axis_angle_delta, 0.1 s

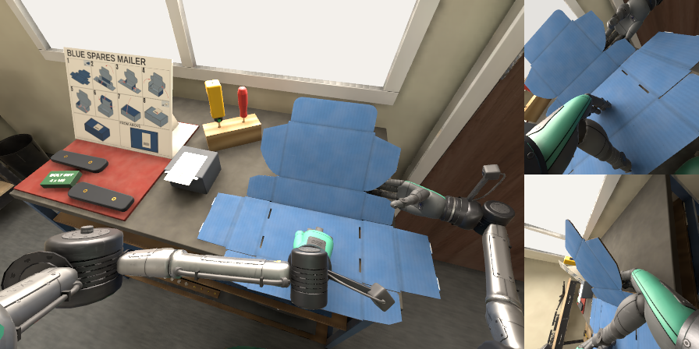R 513 -214 856, -23 97 11, 87 25 -43, 96, tips 15 -12 123, 21 108 123, 4 107 126, -13 107 122, -28 104 102. L 346 -70 779, -1 0 -100, -97 24 1, 96, tips 15 12 123, 21 -106 124, 3 -109 124, -12 -106 122, -28 -103 103. Base. Head 8 41. Camera 132 12 1306, 66 10 -74, 14 -99 -2

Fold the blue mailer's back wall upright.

right position: -1.4 0.1 0.9; rotation: -0.39 -0.59 0.71 8.5; thumb: 0.0 -0.1 0.0; index: 0.1 -0.8 0.2; middle: 0.0 0.0 0.0; ring: 0.0 0.0 0.0; little: 0.0 0.0 0.0
left position: -0.2 0.1 -0.6; rotation: 0.18 0.98 0.00 1.6; thumb: 0.0 0.0 0.0; index: 0.0 0.1 0.1; middle: 0.3 0.6 0.2; little: 0.0 -0.2 0.0
base: 0.0 0.0 0.0
head: -0.1 -0.1
